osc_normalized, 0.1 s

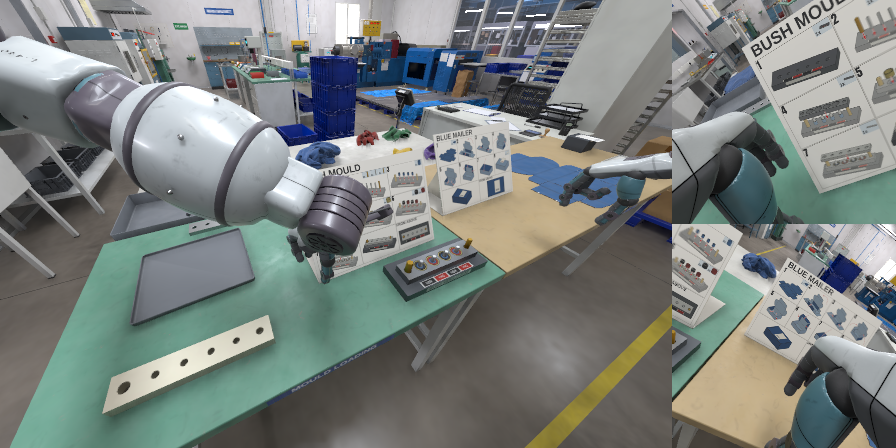R 771 -595 1034, 0 1 -100, 90 43 0, 41, tips 21 16 154, 21 100 155, 9 54 93. L 568 91 975, 1 -1 -100, -75 -67 0, 65, tips 22 -15 153, 30 -100 155, 6 -100 155. Base. Head 5 39. Camera 229 8 1376, 77 7 -63, 9 -100 0

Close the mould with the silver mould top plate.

[0.000, 0.000, 0.000, 0.000, 0.000, 0.000, 0.32, 0.000, 0.000, 0.000, 0.000, 0.000, 0.000, 0.000, 0.000, 0.000, 0.046, 0.135, -0.019, 0.005, -0.001, -0.018, -0.11, 0.000, 0.000, 0.000, 0.000, 0.000, 0.000, 0.000, 0.000, 0.000, 0.000, 0.000, 0.000, 0.000, 0.000]
